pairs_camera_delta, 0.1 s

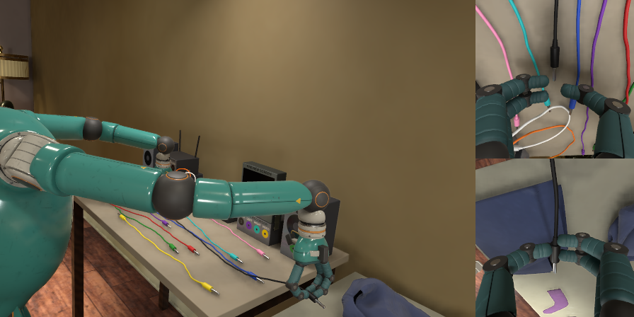R 161 315 807, -2 99 10, 84 -4 54, 6, tips 0 -11 128, 12 11 130, -12 12 130. L -330 165 1490, -18 93 32, -82 3 -57, 15, tips 0 16 130, 12 -15 131, -12 -15 131. Base. Camera 554, 9 -97 -22

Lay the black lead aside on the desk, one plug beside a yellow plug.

R: position x=+0 y=+0 z=+0 rotation rx=+0.0 ry=+0.0 rz=+0.0 grip=-6 thumb thumb_x=+0 thumb_y=+15 thumb_z=-10 index index_x=+0 index_y=-13 index_z=-8 middle middle_x=+0 middle_y=-15 middle_z=-8 | L: position x=+4 y=+4 z=-4 grip=+1 thumb thumb_x=+0 thumb_y=-1 thumb_z=+0 index index_x=+0 index_y=+0 index_z=+0 middle middle_x=+0 middle_y=+0 middle_z=+0 | base forward=+0 left=+0 turn_left=+0.0
